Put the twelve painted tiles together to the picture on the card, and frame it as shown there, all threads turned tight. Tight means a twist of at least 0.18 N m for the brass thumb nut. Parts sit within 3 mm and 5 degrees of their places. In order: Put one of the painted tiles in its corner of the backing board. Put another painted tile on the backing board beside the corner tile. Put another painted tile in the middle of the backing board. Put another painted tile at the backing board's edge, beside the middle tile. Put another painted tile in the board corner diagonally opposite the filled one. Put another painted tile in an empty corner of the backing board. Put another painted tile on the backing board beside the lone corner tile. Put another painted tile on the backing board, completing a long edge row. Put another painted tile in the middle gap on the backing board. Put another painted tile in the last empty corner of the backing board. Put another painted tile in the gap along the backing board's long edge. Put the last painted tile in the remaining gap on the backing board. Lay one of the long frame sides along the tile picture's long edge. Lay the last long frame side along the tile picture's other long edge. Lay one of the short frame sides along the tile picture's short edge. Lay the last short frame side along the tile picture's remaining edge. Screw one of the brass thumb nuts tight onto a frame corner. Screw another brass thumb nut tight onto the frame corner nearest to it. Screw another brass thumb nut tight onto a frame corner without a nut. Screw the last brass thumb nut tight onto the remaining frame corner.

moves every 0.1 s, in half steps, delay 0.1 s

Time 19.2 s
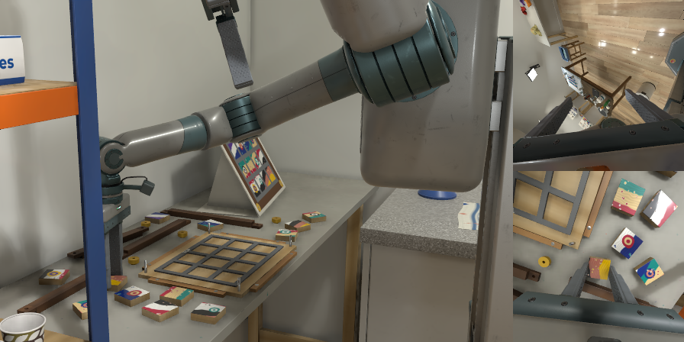C513 R425630557500600500481500402049e493550606 L493505443523564426519571568128e493411425

R502478499500500500490
R505456503500498500500e496474512
R526430515500488500500
R553420531500476500500
R587434553500460500500
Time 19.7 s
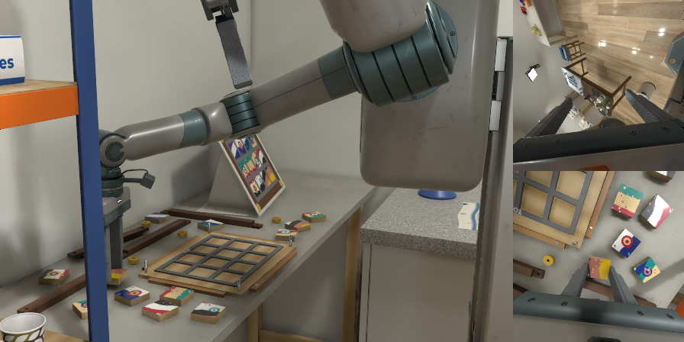C513 R425625558500600500483500401049e493547609 L493505443523564426519571568128e492411425

R614456569500448500500
R630478579499440498500
R637490583499436498500
R640496584499434496500
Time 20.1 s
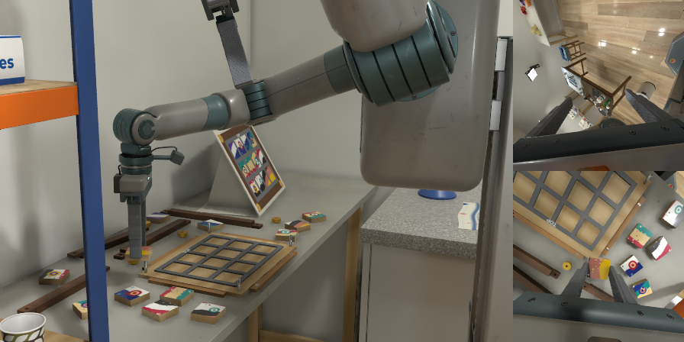C513 R438617566498600500503500400049e504543624 L493505443523564426519571568128e492411425

R640498584499434498500e614470595
R641500581501434497500e618466589
R641500581501434497500e625464583
R641498581499434498500e630462575
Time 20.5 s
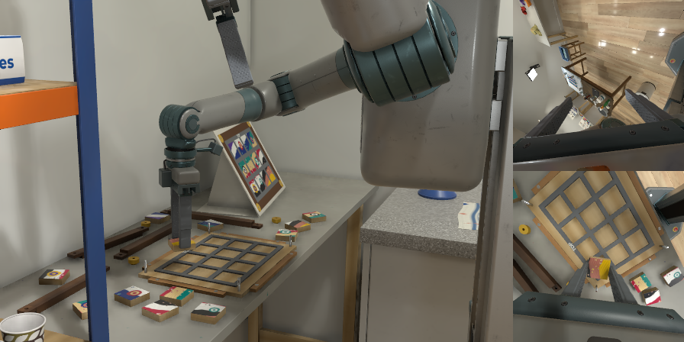C513 R462616581499600500542501409049e523538640 L493505443523564426519571567128e492411425

R640498584499434498500e637458568
R639498582499434498500e640456559
R637500581499436498500e644452551
R628508575501440497500e633454540
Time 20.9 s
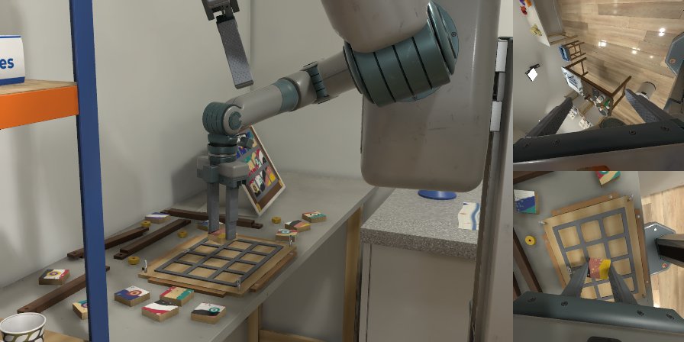C513 R484617595499600499572500430049e544532652 L493505443523564426519571567128e492411425

R613518566500448500500
R582528544500462500500
R551534527500476500500
R525532511
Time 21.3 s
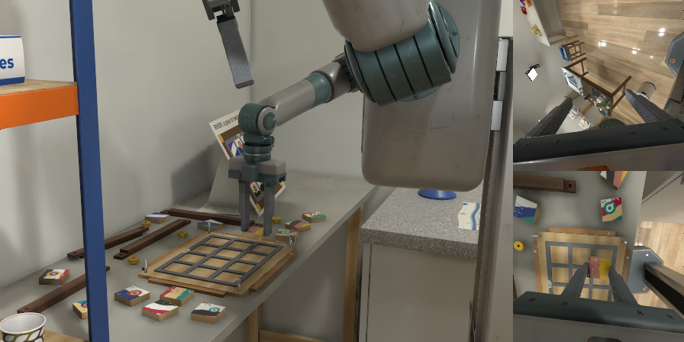C513 R500618605500600499588500452049e564526658 L494505443523564426519571567128e492411425

R510524505
R503514501
hold
R503502497
